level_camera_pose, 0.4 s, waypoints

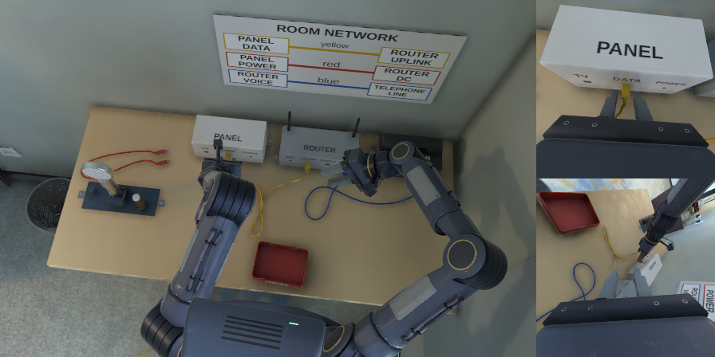R 145 1231 517, -77 63 6, -55 -72 42, 29. L -144 1423 654, 7 77 63, 99 1 -12, 29. Base. Camera 1471, -1 92 39, 100 1 0
R536808379423563506445428542029 L464856413507577563599501488029 B500500500

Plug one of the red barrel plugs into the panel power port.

L462847409508578562598506481029
